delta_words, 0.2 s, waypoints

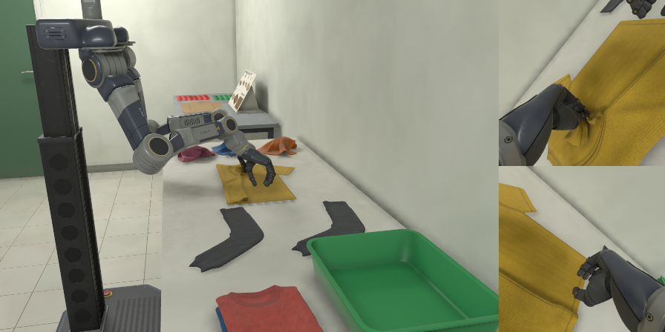R 31 517 1411, 4 100 -1, 99 -4 16, 23, tips 15 28 124, 21 66 125, 4 66 125, -13 66 122, -28 69 109. L -24 549 1655, -6 100 2, -99 -6 13, 0, tips 12 -49 122, 22 -49 125, 2 -52 125, -13 -47 122, -27 -48 109. Base. Camera 1377, 0 31 95, 100 1 0

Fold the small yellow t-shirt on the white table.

R left 1 away 1 open 1t500499499i500500500m500501500r500500500l500500500 L left 3 down 1 near 1 tipright 2t509465477i495524487m504513493r500500500l500500500 B500500500
